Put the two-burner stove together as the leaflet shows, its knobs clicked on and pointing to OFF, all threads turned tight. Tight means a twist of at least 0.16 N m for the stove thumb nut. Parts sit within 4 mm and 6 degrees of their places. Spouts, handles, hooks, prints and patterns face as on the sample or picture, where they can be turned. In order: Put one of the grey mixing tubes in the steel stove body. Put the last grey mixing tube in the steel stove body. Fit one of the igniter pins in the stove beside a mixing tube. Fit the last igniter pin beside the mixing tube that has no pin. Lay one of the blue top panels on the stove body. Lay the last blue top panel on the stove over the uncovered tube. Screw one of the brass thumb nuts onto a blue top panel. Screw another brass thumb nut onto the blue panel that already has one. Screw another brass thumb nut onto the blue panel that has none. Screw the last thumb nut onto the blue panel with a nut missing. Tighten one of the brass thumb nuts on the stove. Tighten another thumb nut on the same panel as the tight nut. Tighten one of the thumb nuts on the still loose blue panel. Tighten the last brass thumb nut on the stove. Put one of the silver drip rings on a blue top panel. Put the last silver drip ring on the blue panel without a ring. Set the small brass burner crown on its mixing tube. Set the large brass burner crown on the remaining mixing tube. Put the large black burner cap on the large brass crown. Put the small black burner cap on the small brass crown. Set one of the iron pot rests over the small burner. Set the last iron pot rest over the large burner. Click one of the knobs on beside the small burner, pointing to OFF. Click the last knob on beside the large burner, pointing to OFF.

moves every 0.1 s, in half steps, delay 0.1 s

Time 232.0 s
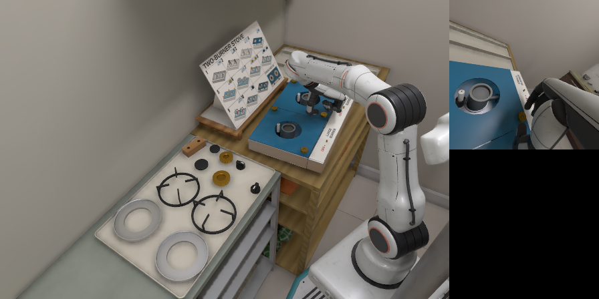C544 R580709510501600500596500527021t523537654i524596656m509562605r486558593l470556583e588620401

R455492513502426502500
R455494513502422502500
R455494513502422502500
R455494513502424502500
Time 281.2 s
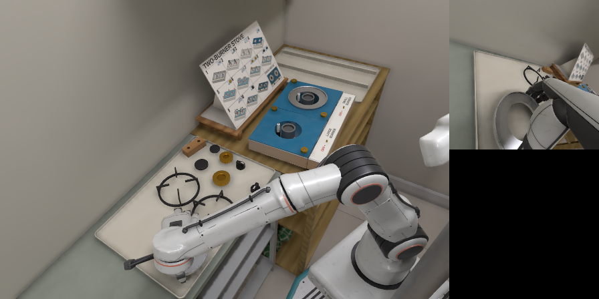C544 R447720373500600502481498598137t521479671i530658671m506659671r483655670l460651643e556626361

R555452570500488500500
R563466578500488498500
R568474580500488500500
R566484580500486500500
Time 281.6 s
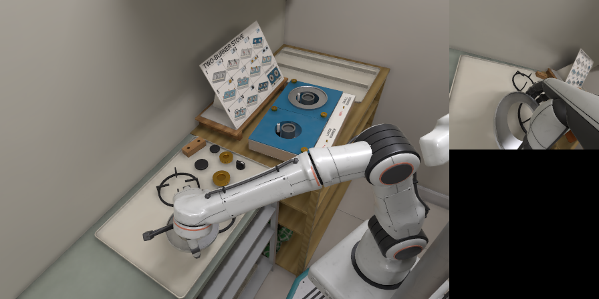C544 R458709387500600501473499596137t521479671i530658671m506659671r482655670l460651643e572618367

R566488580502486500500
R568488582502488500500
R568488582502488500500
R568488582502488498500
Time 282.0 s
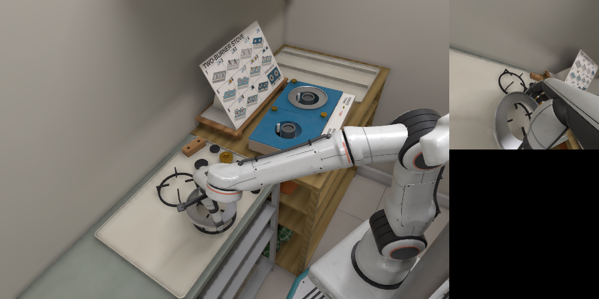C544 R471707403499600501464499593137t521479671i530658671m506659671r482655670l460651643e590614371

R566488580502488500500
R568488582502488500500
R568488582502488500500t499504501i500491503
R566488582502488500500
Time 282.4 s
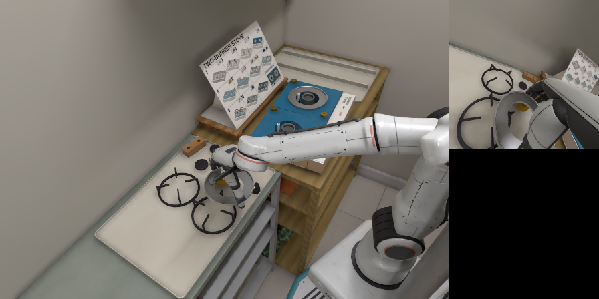C544 R487705423499600501453499588137t521479671i530658671m506659671r482655670l460651643e604613369

R566488582502488500500
R568488582502488500500
R568488580504488500500
R566488580504490500500
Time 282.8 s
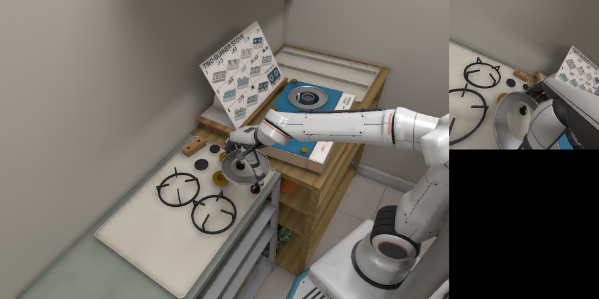C544 R499703439499600500445499583137t521479671i530657671m506659671r483655670l460651643e610614364

R566488582502488500500
R568488584502488500500
R568488582502488498500
R566490580502488498500
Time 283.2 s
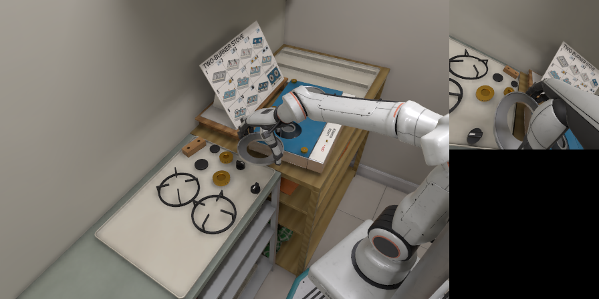C544 R516701460499600501436499577137t521479671i530657671m506659671r483655670l460651643e609614361

R568490582502486500500
R568492582502486500500
R566494580502488498500
R561498574502488498500
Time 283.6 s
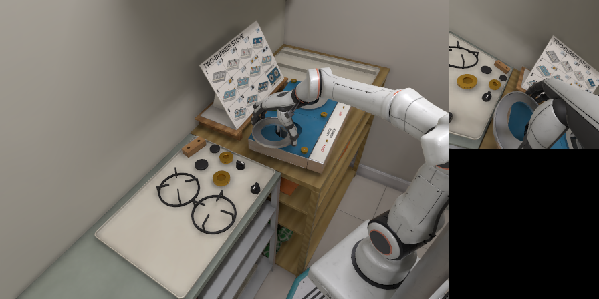C544 R530699477498600500428499570137t521479671i530657671m506659671r483655670l460651643e602613367

R552502565502490498500
R539508545502494500500
R524512526502496500500
R511506509t500504501i498491504
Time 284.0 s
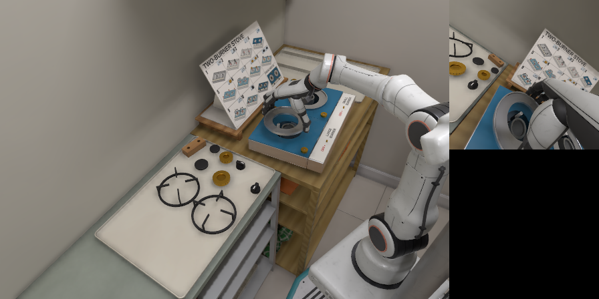C544 R541700492499600500423499564137t521479671i530657671m506659671r483655670l460651643e599613377

R502500502
hold
hold
hold
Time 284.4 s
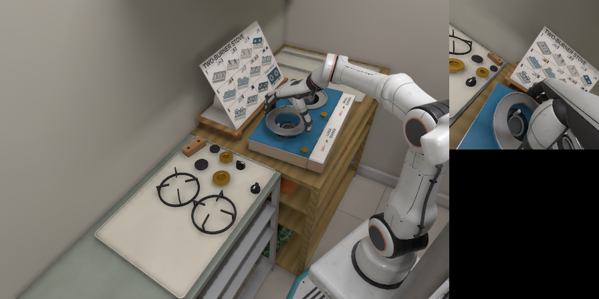C544 R542701493499600501423499564137t521478671i529657672m506658672r483655670l460651643e599613378

hold
hold
R500498496
hold
hold
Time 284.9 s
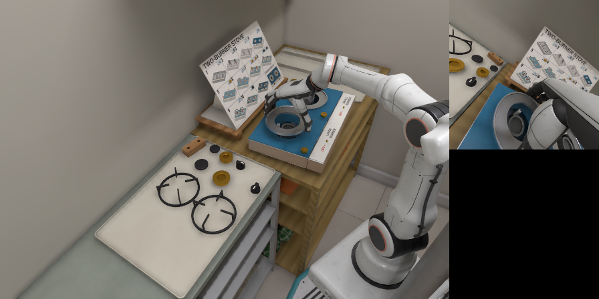C544 R542702493499600501423499564137t521478671i529657672m506658672r483655670l460651643e599613378

hold
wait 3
R502508498
R504518498498500502500
R506526498496500504500
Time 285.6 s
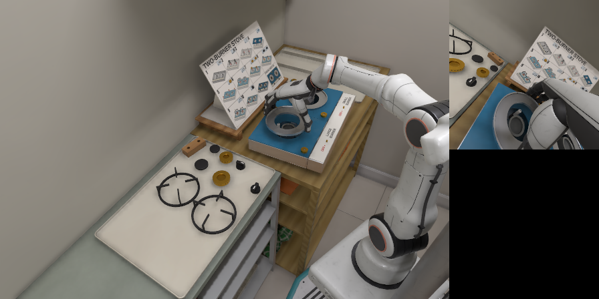C544 R542702493499600501423499564137t521478671i529657672m506658672r483655670l460651643e599613378

R506522500
R506518498
R506514496
R506510496
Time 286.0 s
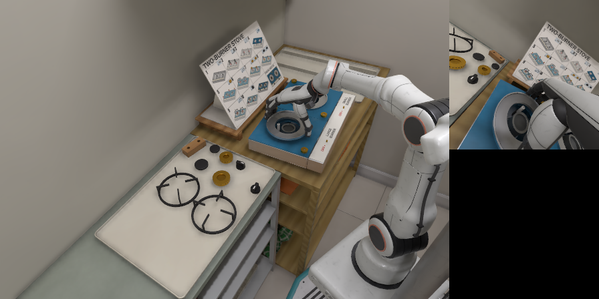C544 R543708492497600499423498564137t521478671i529657672m506658672r483655670l460651643e598614380

R502508498
R502508498
R502508498t499504500i500491502m501499500
R502504500
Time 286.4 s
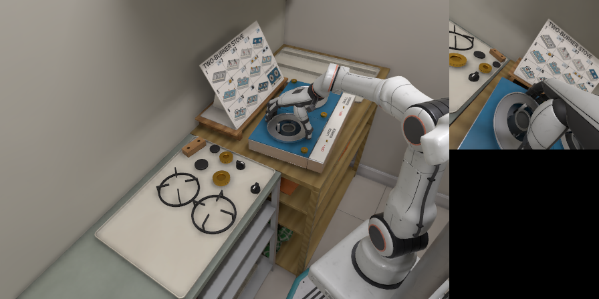C544 R544710492497600499423498564137t521478671i529657672m506658672r483655670l460651643e598614380

hold
R500500498
hold
hold
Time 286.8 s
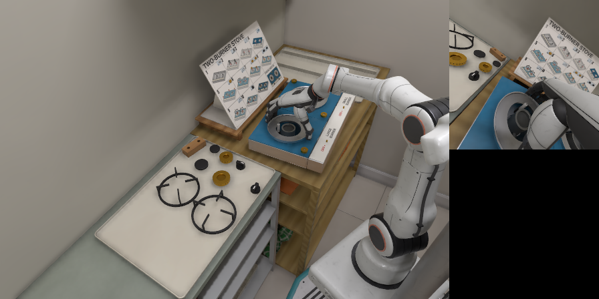C544 R544711492498600499423499564137t521478670i530656672m506658671r483655670l460651643e598614381

R500500500500500502500
hold
hold
Rt500503501i499494502
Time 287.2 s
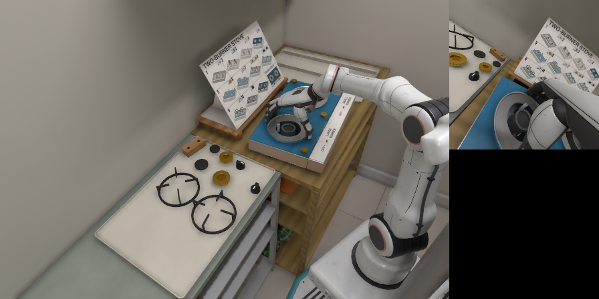C544 R544711492497600499423499564137t521478670i530656672m506658671r483655670l460651643e598614381

Rt500501500i500498501
Rt500499500i500501500m500501500r500501500
R502500498t499499499i500501499m500502499r500502499l500502499
Rt500498499i500502498m500503498r500503498l500503498
Rt500497499i500502498m500503498r500503498l500503498
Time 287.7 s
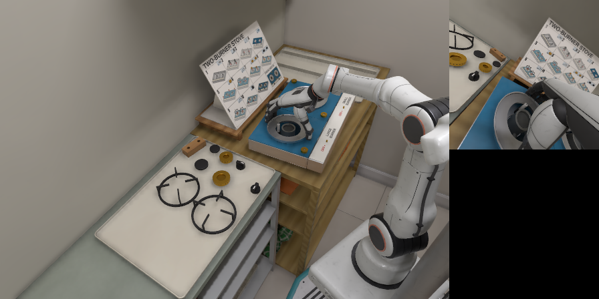C544 R544711492497600499423499564137t521476669i530658671m506659671r482656670l460652642e598614381

Rt500496499i500503498m500503498r500503498l500503498
Rt499496498
Rt500497498
Rt497500499
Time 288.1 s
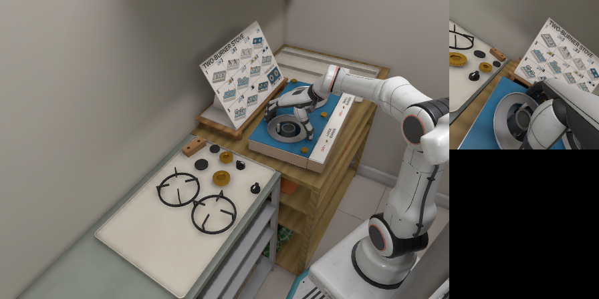C544 R544711492497600499423498564137t520473668i530661669m506663669r482659667l460656640e598614381

Rt501499499i500502499m500501499r500505496l500504497
Rt502498499r500506496l500506495
Rt502497499i500503499m500502500
R500490500
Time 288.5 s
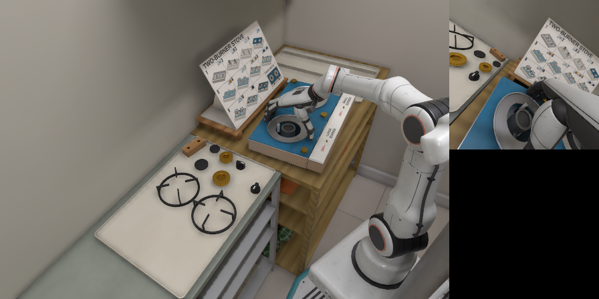C544 R544711492497600499423498564137t520471666i530662668m506664668r482662665l460658638e598614381

R500478500t500499500i500501499
R500466498
R502462498
R502468498
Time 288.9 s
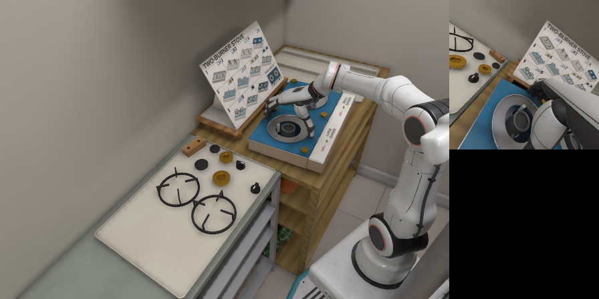C544 R544708492497600499423498564137t521469666i530664667m506665668r482665663l460662635e599614379

R502478500t500499499
R500488500
hold
hold
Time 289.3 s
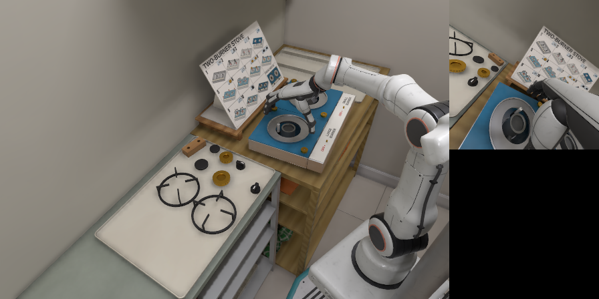C544 R544702492497600499423498564137t521468665i530664667m506665668r482665663l460662635e599613378

hold
Rt500500501i500500501
Rt500503503i501496504m500497501r500488503l500498502
Rt502508507i502487509m501492505r500441501l502472515
Rt504513508i503483509m502488508r502402467l506422510
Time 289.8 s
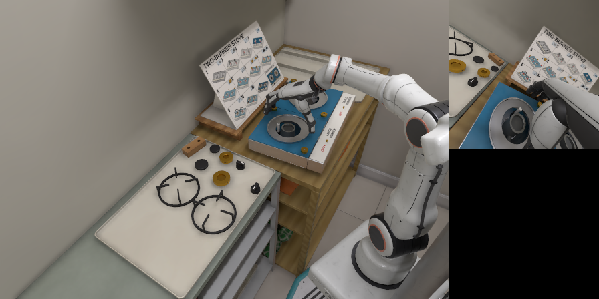C544 R544702492497600499423498564137t521469666i531664668m506665668r482662664l460662635e599613378

Rt503515507i502489506m502488508r503414433l510401469
Rt498509504m502492505r504457439l508431436
Rm501496502r502492467l504476445
Rt498500500l501498480
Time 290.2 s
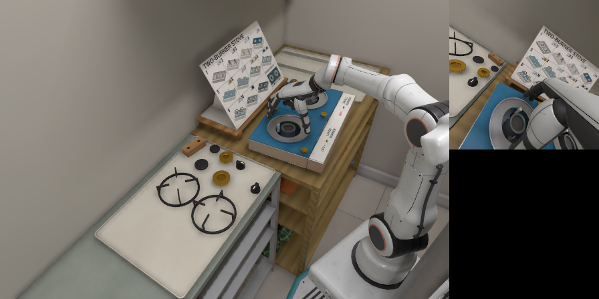C544 R544702492497600499423498564137t523484675i533649677m509650678r486556601l470554598e599613378

Rr500501495l501500497
R494496494500498500500t500506501i500491501m500494500l500501497
R483488489500494500500t500512501i500486501m500488500l500501496
R464486476500490500500t500511501i500487500m500488500
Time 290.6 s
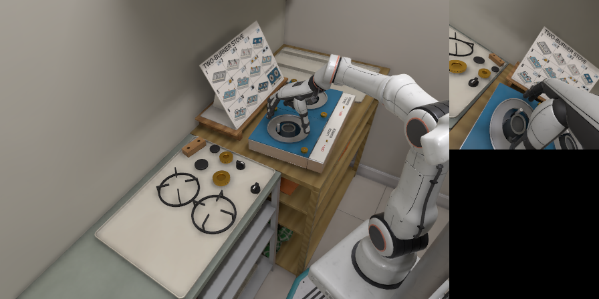C544 R543702492497600499423498563137t522486676i533646678m509648678r486557595l470555587e599613378

R439498460500484500500t499512500i500489500m500488500
R417512452502478500500t500512500i500488500m500488500
R398518451502474500500t500512500i500487500m500488500
R387520454502472500500t500512500i500488500m500488500
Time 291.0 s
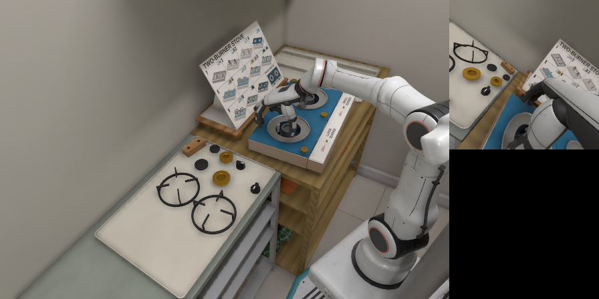C544 R528702483498600500414498551101t521505677i533625678m509629678r486557594l470555585e598613377

R381520462502472502500t500511500i500488500m500488500
R380520470500472502500t500510500i500488500m500488500
R378522478500470502500t500510500i500495500m500488500
R389528483502472504500t500508500i500496500m500495500
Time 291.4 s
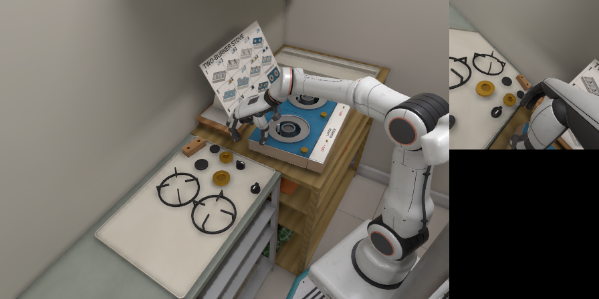C544 R501707475500600500405500532072t521518677i533610678m509613678r486557594l470555585e592615385

R407534486502478504500t500502500m500496500
R435536490500486504500t500503500
R464536494500492504500i500498500m500497500r500500499l500500499
R488524499t500501500i501500500m500499500r500500499
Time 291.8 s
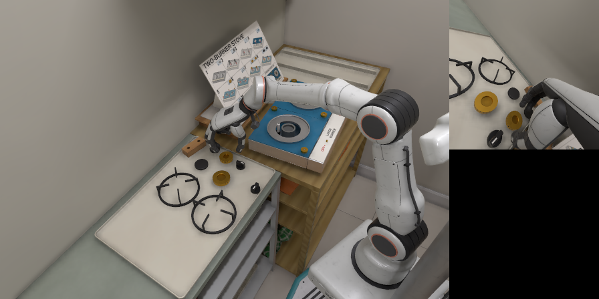C544 R483715472500600500401500517062t521524677i533607678m509608678r486557594l470555585e581619395

R500510500t500501500
R502500500i500501500m500501500r500500501l501500500
hold
hold
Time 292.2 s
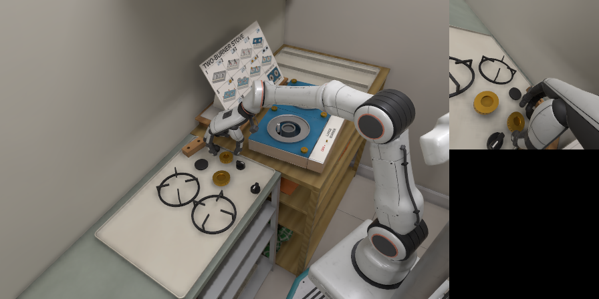C544 R482717472498600501401498517061t521526677i534607678m509608678r486557594l470555584e579620396

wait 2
R504498500
hold
R502496500
hold
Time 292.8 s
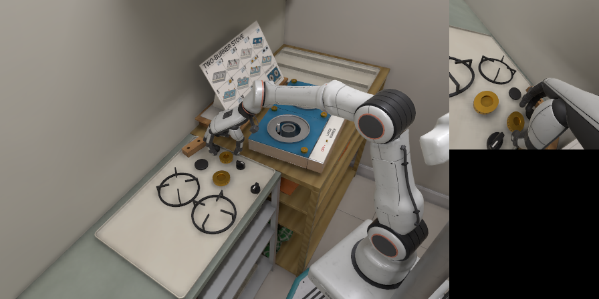C544 R482718472498600501401498517061t521526677i534608678m509608678r486557594l470556584e580620396

R502498500
hold
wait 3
R502508498
R504520496
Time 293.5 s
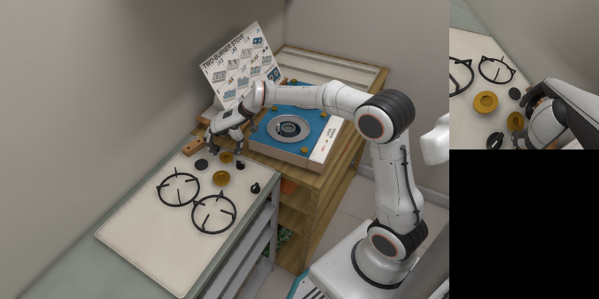C544 R482717473498600501401498517061t521526677i534608678m509608678r486557594l470555584e579620396

R504524498
R502522498
R502520498
R502518498
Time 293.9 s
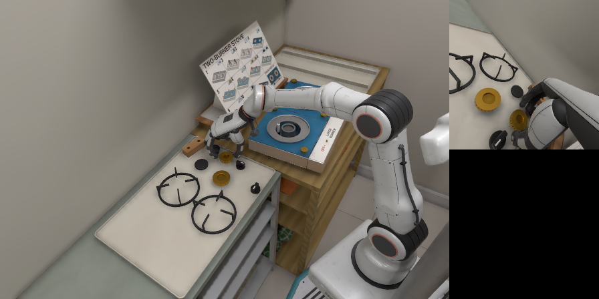C544 R482722472498600501401498517061t521526677i534608678m509608678r486557594l470555584e579620397

R502510500
hold
hold
hold
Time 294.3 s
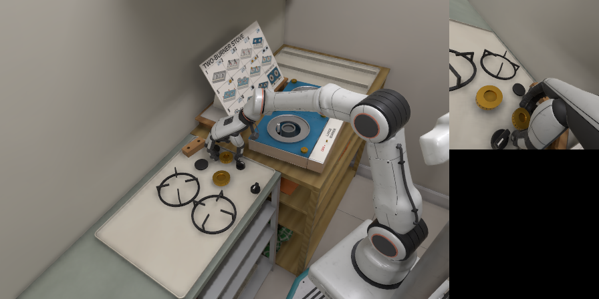C544 R482725472498600501401498517061t521526677i534608678m509608678r486557594l470555584e578621398

Rt500505500i500495500m500495500
R502498498
Rt500505500i500495500m500495500
Rt500504500i500495500m500495500
Rt500504500i500495500m500495500
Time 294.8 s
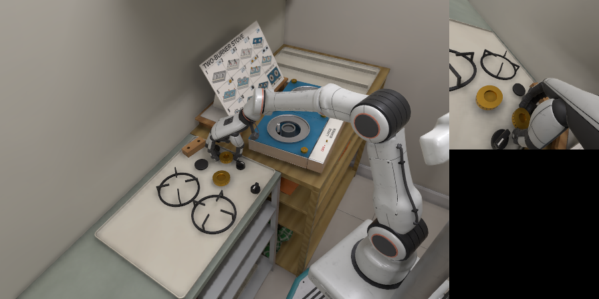C544 R482725472498600501401498517052t522530677i534603678m509603678r486557594l470555584e578621398

Rt500499500i500501500m500495500
Rt500505499i500498499m500498499r500500499
Rt501512498i499495499m500497498r500500496l500500497
Rt501517497i499492499m500495498l501500496
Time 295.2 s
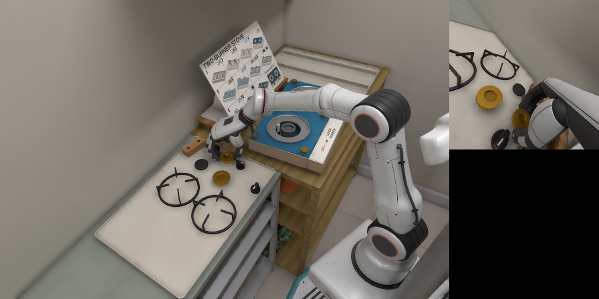C544 R482725472498600501401498517049t522530677i534601678m509599678r486557594l470555584e578621398

Ri499493499m500494498r500500496l501501496
Rt501515497i499492499m500492498r500500496l501501496
R502500500r500500496
Ri499492498r500501496l500501497
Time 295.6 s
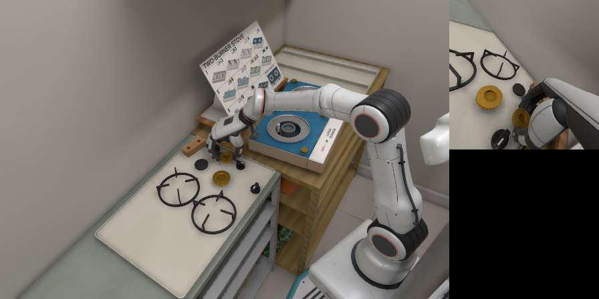C544 R482725472498600501401498517046t522533677i533600678m509600678r486557589l470556580e578621398

Rm500493498r500501496l500501497
hold
Rr499501496l500501497
hold
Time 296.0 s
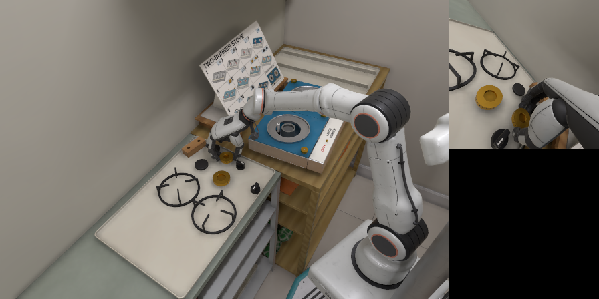C544 R482725472498600501401498517046t522533677i533600678m509599678r486557584l470558576e578621398

R502490498
R502474498r500502498l500501498
R508450505500502502500
R523428516500508502500
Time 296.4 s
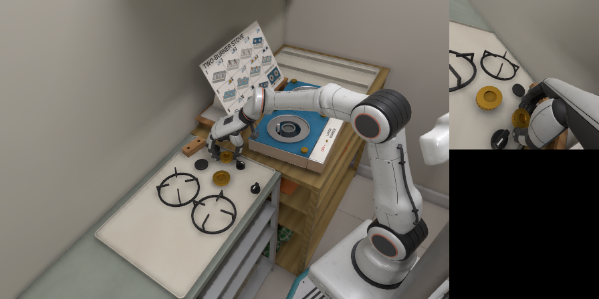C544 R482723472498600501401498517046t522533677i533600678m509599678r486559581l469559573e578620397

R548422535500518500500r499502499
R574434553500528500500
R591450566500534500500
R599464573500538498500
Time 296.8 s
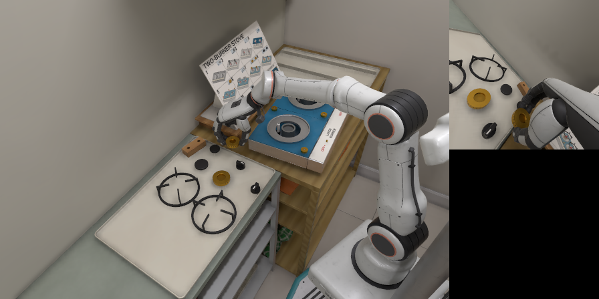C544 R492709480497600501404497529046t522533677i533600678m509599678r485561579l469560572e585617393

R599474573500538498500
R599478573500540498500
R603478575500540498500
R603480575502540498500
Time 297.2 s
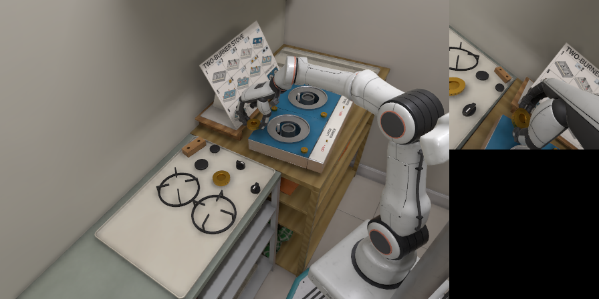C544 R513702496497600501417497556046t522533677i533600678m509599678r485561579l469560572e591616390

R601480575502538498500
R599480575502538498500
R599480575502540498500
R603480577502540496500
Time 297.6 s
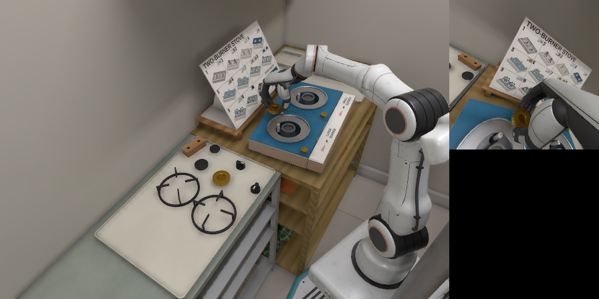C544 R535698513497600501437497578046t522533677i533600678m509599678r485561579l469560572e594616392

R601482575502538496500
R599486575502540498500
R591494568502538498500
R582504561502532498500
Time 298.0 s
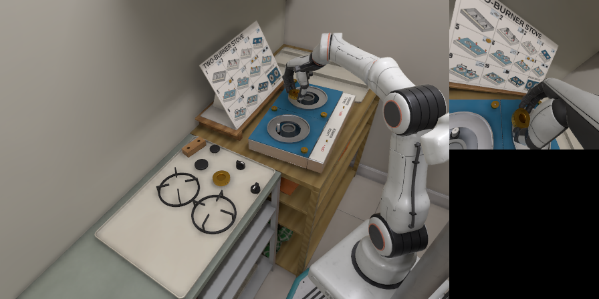C544 R555695528499600502460498591046t522533677i533600678m509599678r485561579l469560572e595618399

R561514546502524496500
R536522526502514496500
R515520511504506498500
hold
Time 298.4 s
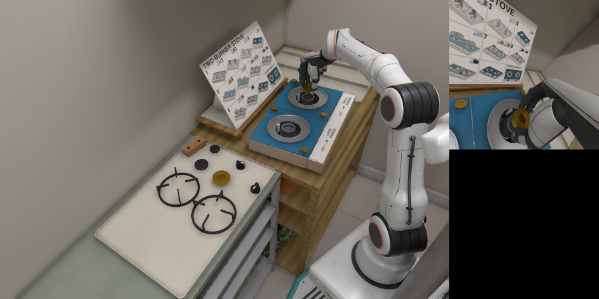C544 R570697540499600501480499598046t522533677i533600678m509599678r485561579l469559572e596620405

R500500498
hold
hold
hold
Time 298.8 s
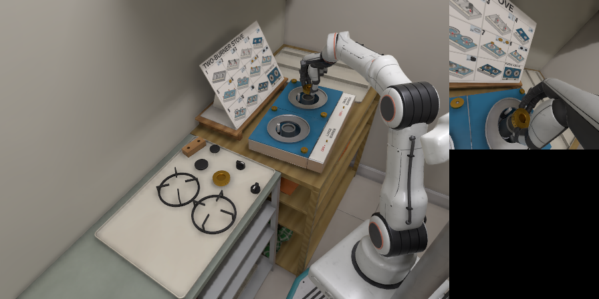C544 R571699540500600503482497598046t522533677i533600678m509599678r485561579l469559572e596620405

hold
R500496496
hold
hold
R500498498
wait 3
